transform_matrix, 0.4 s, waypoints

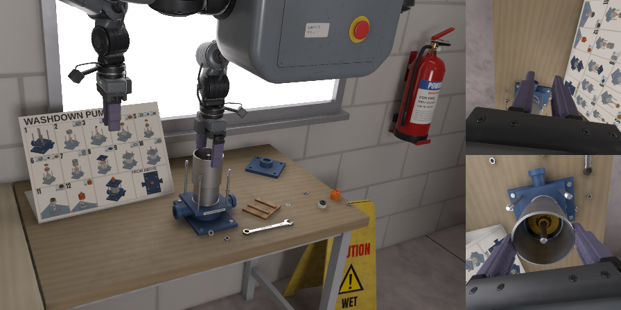R 353 -2 980, 0 1 -100, -100 0 0, 86. L 362 270 1107, 0 0 -100, 100 0 0, 28. Base. Camera -747 577 1570, 78 -47 -42, -48 -87 9
right matrix: 0.003 -1.000 0.002 0.353 -1.000 -0.003 0.008 -0.002 -0.008 -0.002 -1.000 0.980; gripper: 0.086
left matrix: -0.002 1.000 0.004 0.362 1.000 0.002 0.002 0.270 0.002 0.004 -1.000 1.107; gripper: 0.028
base: 0.000 0.000 0.000

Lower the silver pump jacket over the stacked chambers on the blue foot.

right matrix: 0.003 -1.000 0.003 0.353 -1.000 -0.003 0.009 -0.002 -0.009 -0.003 -1.000 0.932; gripper: 0.077
